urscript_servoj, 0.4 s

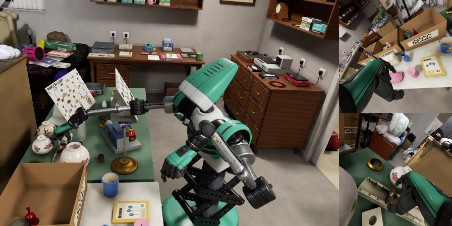R joints 88 39 -59 49 49 -54 31, 785 -397 801, 13 2 -99, 93 -34 11, 38, tips 15 10 124, 15 83 125, 6 43 74, -10 40 66, -22 39 59. L joints 79 70 -18 118 78 -105 35, 479 325 1045, 0 -1 -100, -100 -1 0, 37, tips 15 -11 124, 15 -83 126, 6 -43 74, -10 -40 66, -21 -39 60. Torso joints 128. Base. Camera 901 957 1701, -46 -76 -46, -88 48 8
servoj([1.5404, 0.6721, -1.0272, 0.8479, 0.8548, -0.9462, 0.5444]) # right
rq_move(154) # right
set_thumb([0.015, 0.010, 0.124]) # right
set_index([0.015, 0.083, 0.125]) # right
set_middle([0.006, 0.043, 0.074]) # right
set_ring([-0.010, 0.040, 0.066]) # right
set_little([-0.022, 0.039, 0.059]) # right
servoj([1.3810, 1.2291, -0.3206, 2.0620, 1.3569, -1.8386, 0.6032]) # left
rq_move(157) # left
set_thumb([0.015, -0.011, 0.124]) # left
set_index([0.015, -0.083, 0.126]) # left
set_middle([0.006, -0.043, 0.074]) # left
set_ring([-0.010, -0.040, 0.066]) # left
set_little([-0.021, -0.039, 0.060]) # left
set_torso([0.128])
set_base([0.000, 0.000, 0.0000])

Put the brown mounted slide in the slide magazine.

servoj([1.5301, 0.6714, -1.0268, 0.8475, 0.8504, -0.9352, 0.5483]) # right
rq_move(156) # left
set_thumb([0.014, -0.011, 0.124]) # left
set_base([0.000, 0.000, 0.0002])
